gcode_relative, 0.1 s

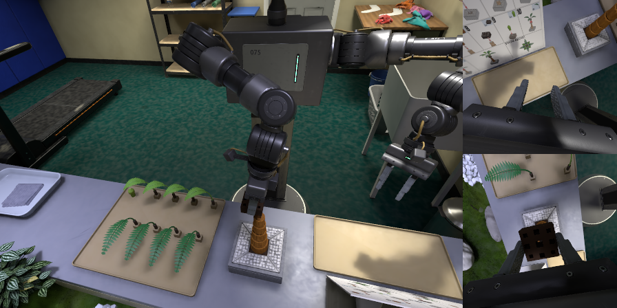R 567 -25 289, -1 -14 -99, -100 7 0, 58. L 473 345 273, 32 -27 -91, -64 -77 0, 43. Base. Camera 993 24 845, -73 -17 -66, -17 98 -7

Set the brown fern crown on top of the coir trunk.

T1 G91 G1 X0.1 Y1.7 Z-6.9 A0.0 B0.0 C0.0 S47.8
T2 G91 G1 X0.0 Y0.4 Z-0.1
